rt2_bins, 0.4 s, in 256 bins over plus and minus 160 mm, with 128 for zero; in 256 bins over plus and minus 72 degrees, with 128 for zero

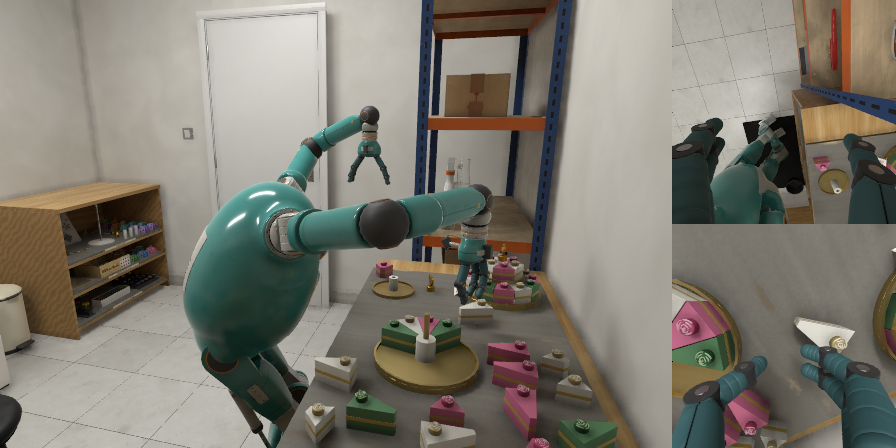R 475 -369 112, 1 0 -100, 81 59 1, 36, tips 0 -27 145, 12 26 146, -12 26 146. L 395 316 295, 0 1 -100, 80 -60 0, 126, tips 0 75 145, 12 -74 147, -12 -74 147. Base. Camera -10 -1277 541, 17 95 -25, 98 -17 -1

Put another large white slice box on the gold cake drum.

0 168 158 117 128 128 130 182 128 128 128 128 128 128 128 128 128 128 128 128 128 128 128 0 128 128 128 128 128 128 128 128 128 128 128 128
